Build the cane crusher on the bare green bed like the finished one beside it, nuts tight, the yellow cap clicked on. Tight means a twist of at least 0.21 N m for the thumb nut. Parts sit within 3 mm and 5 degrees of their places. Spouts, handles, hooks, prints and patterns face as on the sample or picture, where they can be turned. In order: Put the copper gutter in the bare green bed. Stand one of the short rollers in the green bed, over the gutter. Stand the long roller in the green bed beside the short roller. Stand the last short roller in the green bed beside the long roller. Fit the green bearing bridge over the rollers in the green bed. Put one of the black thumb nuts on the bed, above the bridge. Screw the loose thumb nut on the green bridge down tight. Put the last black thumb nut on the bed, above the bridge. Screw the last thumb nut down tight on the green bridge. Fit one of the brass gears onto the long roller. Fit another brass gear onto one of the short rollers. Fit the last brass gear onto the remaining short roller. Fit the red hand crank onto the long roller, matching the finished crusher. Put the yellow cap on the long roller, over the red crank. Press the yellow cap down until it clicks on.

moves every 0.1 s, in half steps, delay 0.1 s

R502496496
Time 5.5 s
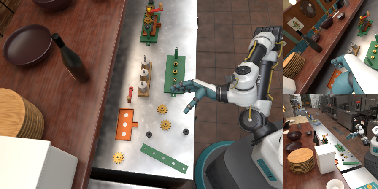C564 R516685333413530462466520592096t515488623i521606624m504606625r487607622l472604602e608679391

R502494496
R504484496e495494507
R504472498e497478506
R504460498500500502500e497460508
R504454498e501448506
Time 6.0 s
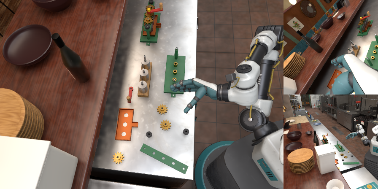C564 R516681333413530462466520592096t515488623i521606624m504606625r487607622l472604602e609674390

R504444496e508438501
R502440496e512434497
R501444494e506438499
R500452496e498444504
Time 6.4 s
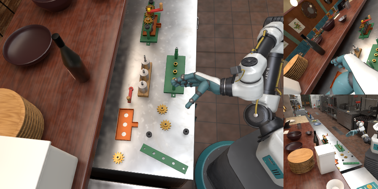C564 R517671333413530462466519592096t515488623i521606624m504606625r487607622l472604602e613660389

R500454496e496446504
R500452496e498444502
R499452494e500442502
R499454494e496444502
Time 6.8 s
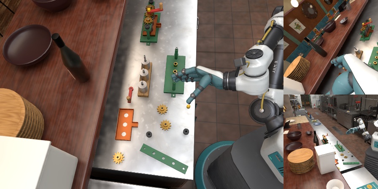C564 R517661333413530461466520592096t515488623i521606624m504606625r487607622l472604602e615648388

R499454494e496446504
R497452494e496448504
R497454494e496448504
R497454494e496448504
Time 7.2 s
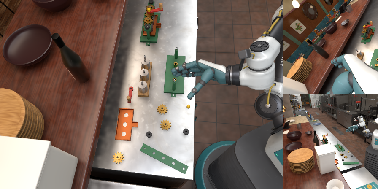C564 R517652333413529461466519592096t515488623i521606624m504606625r487607622l472604602e616636387

R499454494e496450504
R497454494e496450504
R497454494e494452503
R497456494e494454505
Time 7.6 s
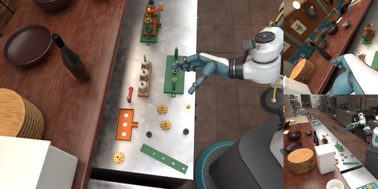C564 R517644333413530461466519592096t515488623i521606624m504606625r487607622l472604602e617624386

R497456494e493454507
R497456494e493454507
R497454494e492452505
R497458494e491454507
